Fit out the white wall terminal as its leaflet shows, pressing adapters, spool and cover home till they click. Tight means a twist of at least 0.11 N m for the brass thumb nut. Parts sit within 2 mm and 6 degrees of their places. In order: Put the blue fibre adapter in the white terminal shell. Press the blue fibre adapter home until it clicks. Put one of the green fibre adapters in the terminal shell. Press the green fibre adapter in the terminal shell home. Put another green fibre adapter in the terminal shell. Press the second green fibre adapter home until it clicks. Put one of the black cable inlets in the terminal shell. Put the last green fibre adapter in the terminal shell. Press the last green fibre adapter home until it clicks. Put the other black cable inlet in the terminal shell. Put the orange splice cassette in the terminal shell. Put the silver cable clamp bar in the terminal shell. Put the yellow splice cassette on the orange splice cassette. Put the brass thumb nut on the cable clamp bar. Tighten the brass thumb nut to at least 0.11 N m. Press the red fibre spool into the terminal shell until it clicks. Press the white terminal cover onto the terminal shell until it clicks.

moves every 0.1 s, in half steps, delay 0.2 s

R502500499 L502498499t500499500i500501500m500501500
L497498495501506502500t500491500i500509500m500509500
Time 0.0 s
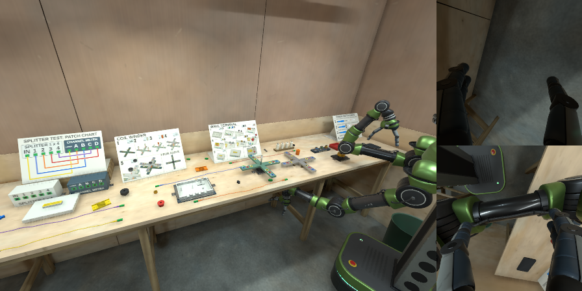C525 R779620530500600500431500572126t500425646i512574647m488574647e746645561 L626777540467588535560548436126t500575645i512426647m488426647e693710470

L490498488502514503500t500488500i500512500m500512500
L481496477503524508500t500489500i500511500m500511500
L474496467503534512500t500489500i500511500m500511500
L472496459501540513500t500489500i500511500m500511500
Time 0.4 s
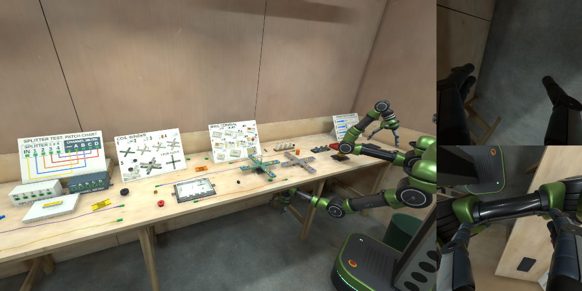C525 R779621531500600500431500572126t500425646i512574647m488574647e746646561 L625777539468587537557549434112t500565646i512436647m488436647e693710469

L472496452501544513500t500498500i500500499m500500499
L475496449499546513500t500490500i500507500m500507500
L476496444497546514500t500497500i500504500m500504500
L480496442495546515500t500497499i500505500m500505500
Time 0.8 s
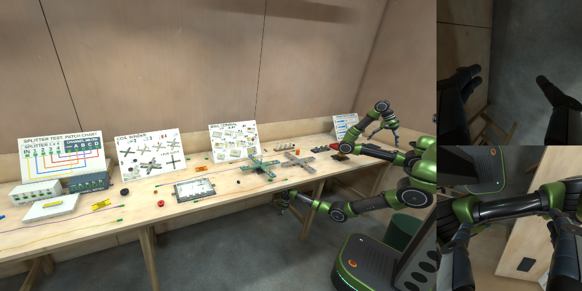C525 R779621531500600500431500572126t500425646i512574647m488574647e746646561 L620776533471585545537553424095t500556646i512444647m488444647e693714464

L482496438492544514500t500491500i500508500m500508500
L484496434491544513500t500478498i500517499m500517499
L487496430489544512500t500501500i500499500m500499500
L491496425486544511500i500494500m500494500
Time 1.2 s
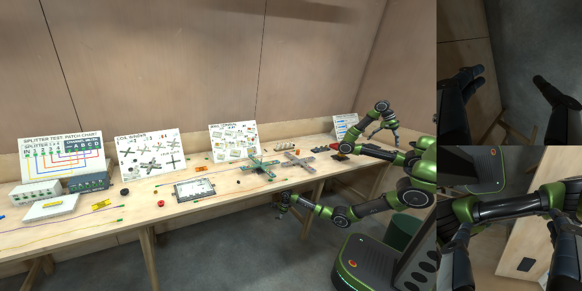C525 R779621531500600500431500572126t500425646i512574647m488574647e746646561 L616776522478584549509552415069t500542646i512456647m488456647e695719456

L492496424486544511500
L495496421483542511500
L497496417480542510500
L499496413479540508500
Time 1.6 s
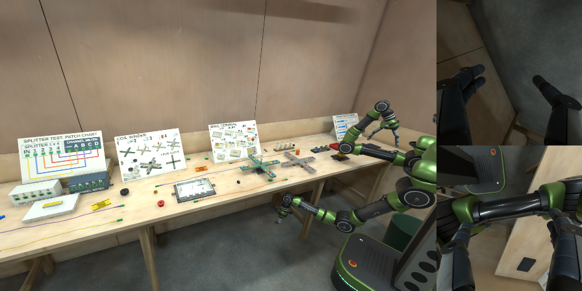C525 R779621530500600500431500572126t500425646i512574647m488574647e746646561 L615775510485587548483545412083t500550646i512451647m488451647e697722450

L501496412478540509500
L502496406477540508500
L504494405474540507500
L506492401473538505500
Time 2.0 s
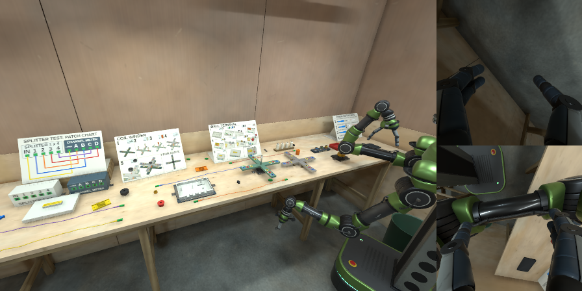C525 R779621530500600500431500572126t500425646i512574647m488574647e746646561 L615775497490591541464535414083t500551646i512450647m488450647e700725446

L508492400472538504500
L508490398469536503500
L510488396468536501500
L514484394467534500500
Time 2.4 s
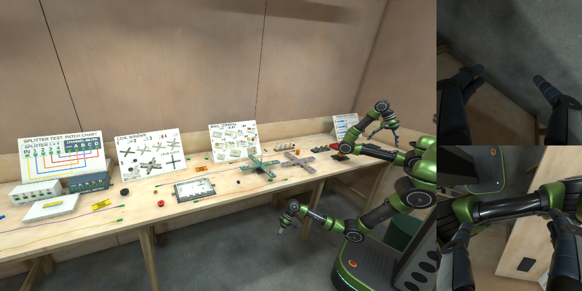C525 R779621530500600500431500572126t500425646i512574647m488574647e746646561 L616774481495596528444521420083t500551646i512450647m488450647e704727440

L515482393466532498500
L514482403468528499500
L512484421474522500500
L509488447483516499500
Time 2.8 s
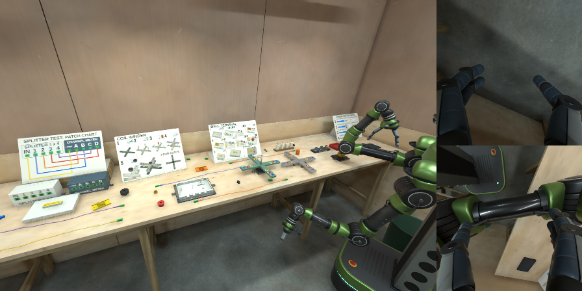C525 R779621530500600500431500572126t500425646i512574647m488574647e746646561 L618772463499599510429507430083t500551646i512450647m488450647e708730436

L506494472490508499500
L502496489
hold
hold
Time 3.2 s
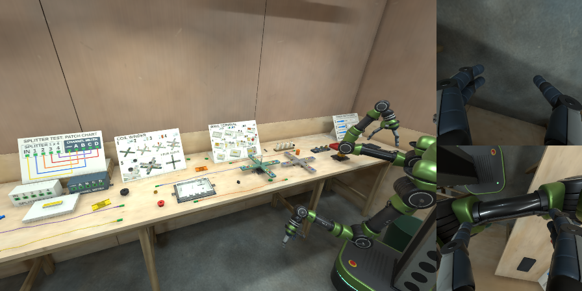C525 R779621530500600500431500572126t500425646i512574647m488574647e746646561 L619770454500600500423500436083t500551646i512450647m488450647e711731433

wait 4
L503496501
hold
hold
hold
R502498499
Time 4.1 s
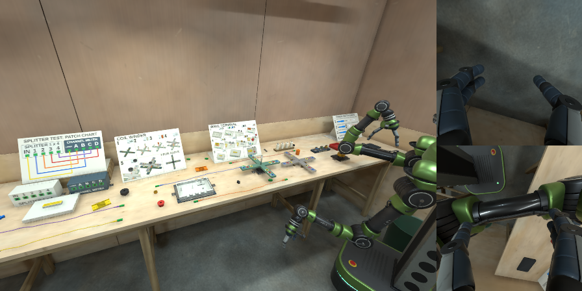C525 R779621530500600500431500572126t500425646i512574647m488574647e746646561 L619770454500600500423500436083t500551646i512450647m488450647e711731433

R502492499 L500492500
R502484499e500486500 L500484500e498484501
R503472498e500474500 L500470500e498470501
R504460500e501462502 L502458499e500456500
R504448500e501452502 L502446499e498450501
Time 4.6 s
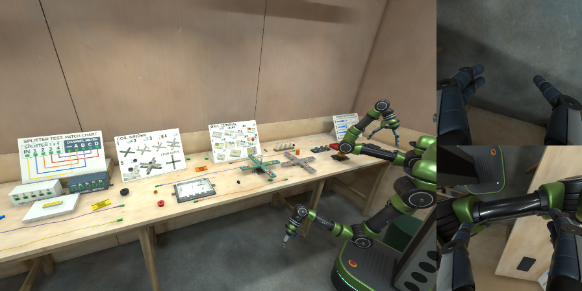C525 R778618530500600500431500572126t500425646i512574647m488574647e746643561 L619768454500600500423500436083t500551646i512450647m488450647e711729434

R503436501e501440502 L502436499e498446501
R502436499e500438500 L502434499e497444502
R502436499e500440500 L502436499e497444502
R502442499e500444500 L502440499e498444501
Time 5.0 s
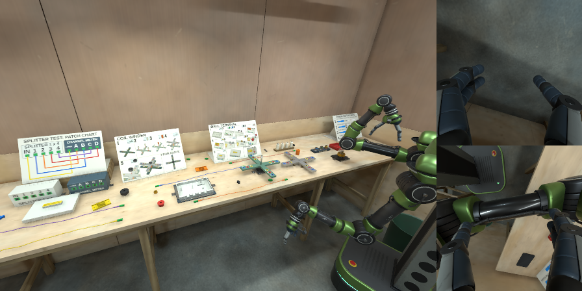C525 R779609531500600500431500572126t500425646i512574647m488574647e746634561 L619759454500600500423500436083t500551646i512450647m488450647e711721434

R502442499e500446500 L500442500e498444501
R502446499e500450500 L500444500e498444501
R503446498e500448500 L500444500e498444501
R504444500e501448502 L502442499e498444501
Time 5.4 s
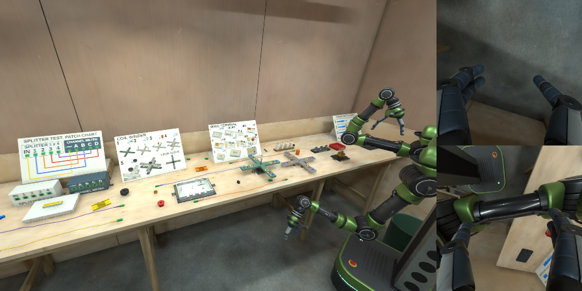C525 R778599530500600500431500572126t500425646i512574647m488574647e746624561 L619749454500600500423500436083t500551646i512450647m488450647e711712434

R504446500e501448502 L502444499e498444501
R503444501e501448502 L502444499e498444501
R502444499e500448500 L503444501e498444501
R502446499e500450500 L503444501e498444501
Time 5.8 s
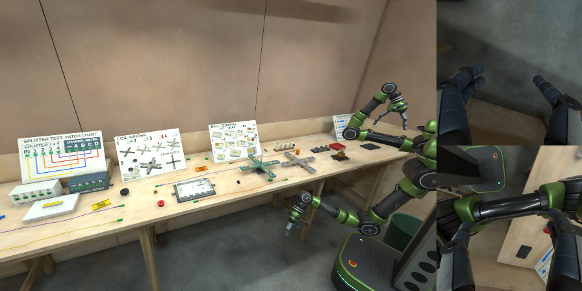C525 R779591530500600500431500572126t500425646i512574647m488574647e746618561 L619741454500600500423500436083t500551646i512450647m488450647e711705434

R502446499e500450500 L503444501e498444501
R503444498e500448500 L502442499e498444501
R504444500e500448500 L500442500e498444501
R504444500e500446500 L500442500e498444501
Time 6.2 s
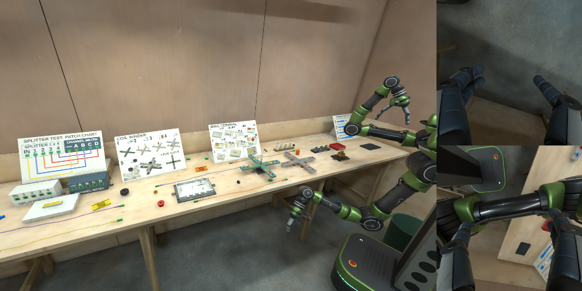C525 R778581530500600500431500572126t500425646i512574647m488574647e746606561 L619731454500600500423500436083t500551646i512450647m488450647e711693434

R503446501e501450502 L500444500e498444501
R502446499e500450500 L502446499e498444501
R502446499e500448500 L502444499e498444501
R503448498e500452500 L502448499e500444500
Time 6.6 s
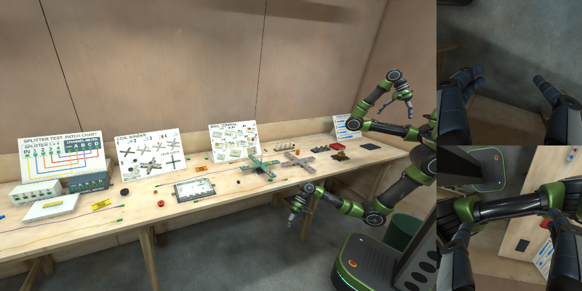C525 R779572531500600500431500572126t500425646i512574647m488574647e746597561 L619722454500600500423500436083t500551646i512450647m488450647e711684434

R503456498e500458500 L502454499e500444500
R504466500e500470500 L502466499e500456500
R503480501 Le500474500
hold
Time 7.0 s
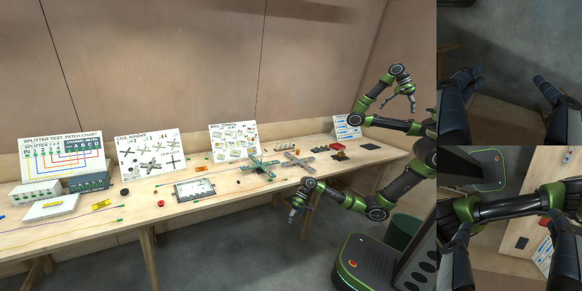C525 R779565530500600500431500572126t500425646i512574647m488574647e746590561 L619714454500600500423500436083t500551646i512450647m488450647e711675433

hold
hold
hold
R503498498
R503494498 L503492501
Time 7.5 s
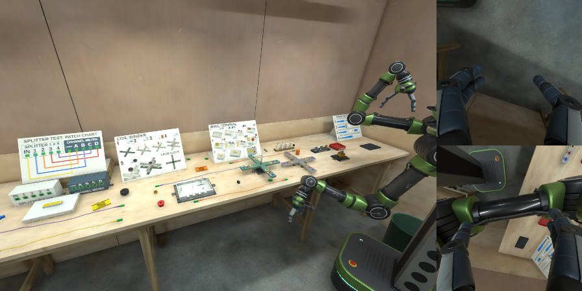C525 R779564531500600500431500572126t500425646i512574647m488574647e746589561 L619714454500600500423500436083t500551646i512450647m488450647e711674433

R503488498e500490500 L503484501e498488501
R502476499e500480500 L502474499e498476501
R502464499e500468500 L502462499e498460501
R504452500e500456500 L502452499e498450501
R504440500e501444502 L502440499e497444502
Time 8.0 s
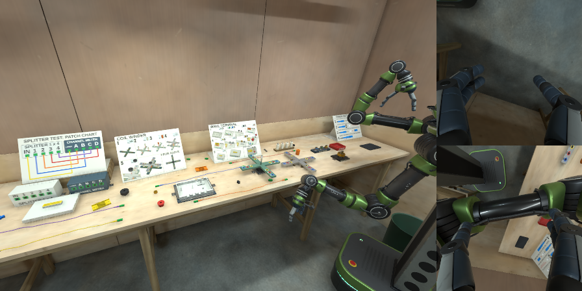C525 R778562530500600500431500572126t500425646i512574647m488574647e746587561 L619712454500600500423500436083t500551646i512450647m488450647e711673433

R504430500e501434502 L502430499e497442502
R502434499e500436500 L502432499e497442502
R502436499e500440500 L502434499e497442502
R502442499e500444500 L503438501e497444502
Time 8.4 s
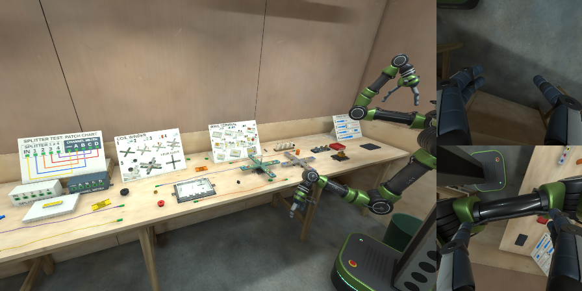C525 R779553530500600500431500572126t500425646i512574647m488574647e746578561 L619703454500600500423500436083t500551646i512450647m488450647e711664433

R504444500e501448502 L501442502e497444502
R504446500e501448502 L503444501e498444501
R504444500e500446500 L502442499e498444501
R503446498e500448500 L502444499e498444501
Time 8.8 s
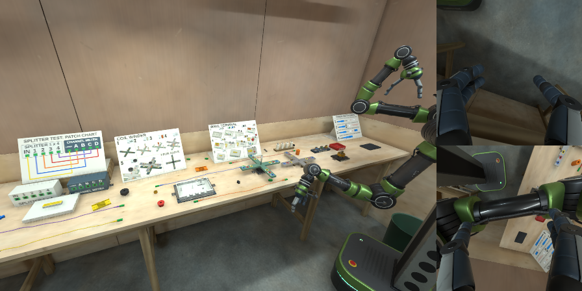C525 R778542530500600500431500572126t500425646i512574647m488574647e746566561 L619691454500600500423500436083t500551646i512450647m488450647e711653434

R503444498e500448500 L502442499e498444501
R503446498e500450500 L502446499e498444501
R502444499e500448500 L502444499e498444501
R503444501e500448500 L502444499e498444501
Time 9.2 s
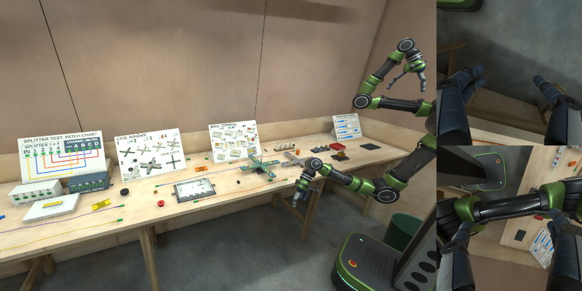C525 R779534530500600500431500572126t500425646i512574647m488574647e746559561 L619683454500600500423500436083t500551646i512450647m488450647e711646434

R503444501e500448500 L502444499e498444501
R504446500e501450502 L502444499e498444501
R503446498e500448500 L502444499e498444501
R503444498e500446500 L503442501e498444501
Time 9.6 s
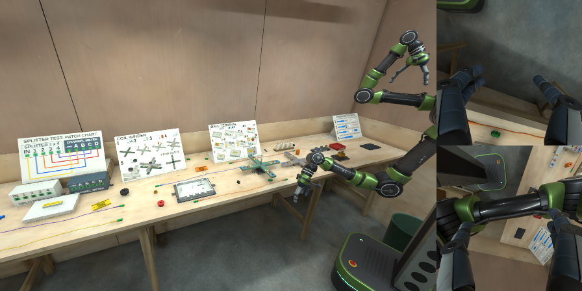C525 R778525531500600500431500572126t500425646i512574647m488574647e746550561 L619674454500600500423500436083t500551646i512450647m488450647e711637433

R503442498e500446500 L503442501e498444501
R504444500e501448502 L503442501e498444501
R504448500e501452502 L502446499e498444501
R504454500e501458502 L502452499e500444500
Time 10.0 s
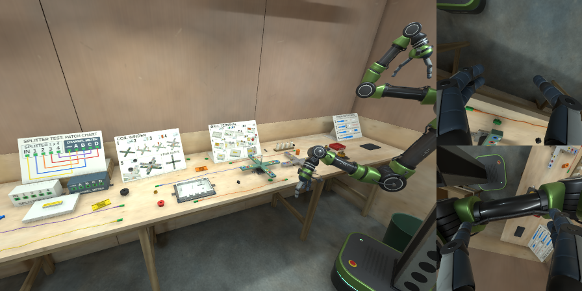C525 R778515530500600500431500572126t500425646i512574647m488574647e746541561 L619665454500600500423500436083t500551646i512450647m488450647e711628433

R502464499e500468500 L502464499e500452500
R502478499 L502476499e500468500
hold
hold
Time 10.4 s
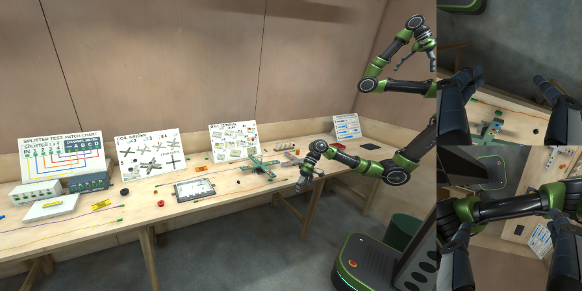C525 R779508530500600500431500572126t500425646i512574647m488574647e746533561 L619657454500600500423500436083t500551646i512450647m488450647e711619433

hold
hold
E497508
E488532
E476565
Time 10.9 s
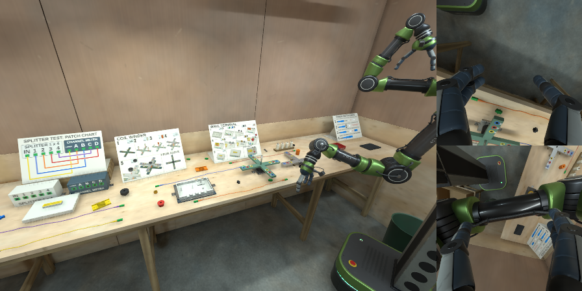C525 R778507530500600500431500572126t500425646i512574647m488574647e746532561 L619656454500600500423500436083t500551646i512450647m488450647e711617433

R504498499 E465596
E459614
E459613
E467592
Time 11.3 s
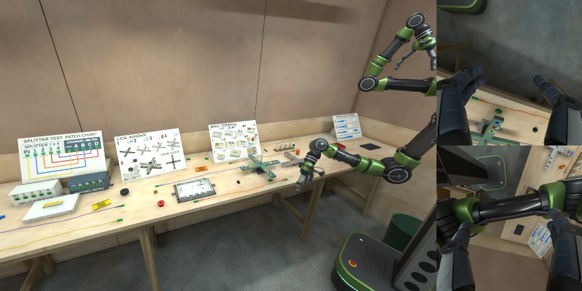C525 R778507530500600500431500572126t500425646i512574647m488574647e746532561 L619656454500600500423500436083t500551646i512450647m488450647e711617433

E479558
hold
hold
L503498500
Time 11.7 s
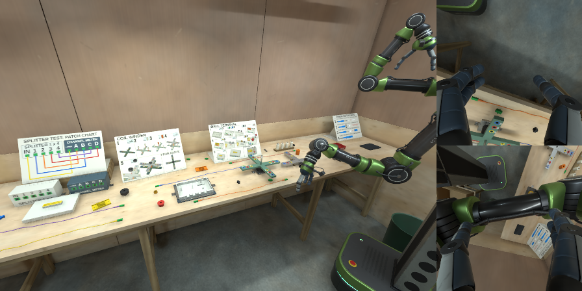C525 R778506531500600500431500572126t500425646i512574647m488574647e746532561 L619656454500600500423500436083t500551646i512450647m488450647e711617433

hold
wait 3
Lt500504501i500496501m500496501
Lt500512502i500488502m500488502
Lt500519501i500485501m500485501
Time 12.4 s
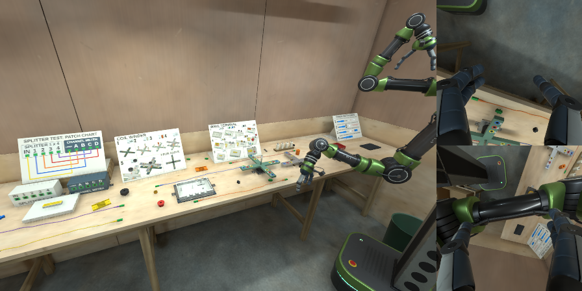C525 R778506531500600500431500572126t500425646i512574647m488574647e746532561 L619656454500600500423500436083t500551646i512450647m488450647e711617433

Lt500518499i500481499m500481499
Lt500513498
hold
hold
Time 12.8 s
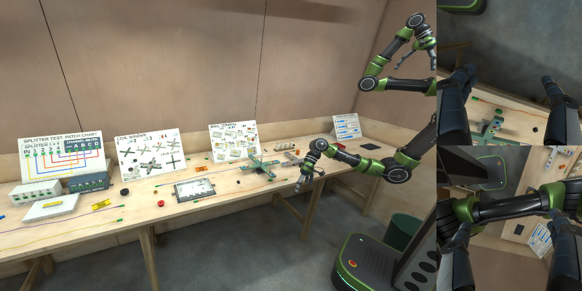C525 R778506531500600500431500572126t500425646i512574647m488574647e746532561 L619656454500600500423500436118t500569647i512434648m488434648e711617433

hold
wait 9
R500498500493500496500t500504500i500496500m500496500 L501498499t500495500i500504500m500504500
R494498500484500488500t500512500i500488500m500488500 L499498499t500487500i500512500m500512500
R487496502474500481500 L497500497500502500500i500512500m500512500
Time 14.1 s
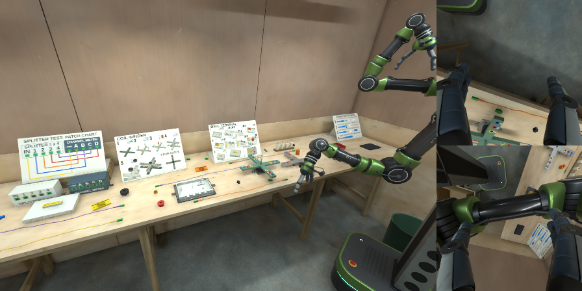C525 R778506530501600500431501572126t500426646i512573647m488573647e746532561 L619656454500600500423500436126t500574646i512427647m488427647e711617433

R482496505465500475500t500511499i500490499m500490499 L494500497t500489500i500511500m500511500
R478498506461500474500t500511499i500490499m500490499 L493500496t500489500i500511500m500511500
R476500508458500474500t500511500i500489500m500489500 L493498496500502500500t500489500i500511500m500511500
R475504506457502476500t500512500i500488500m500488500 L494498494t500489500i500511500m500511500
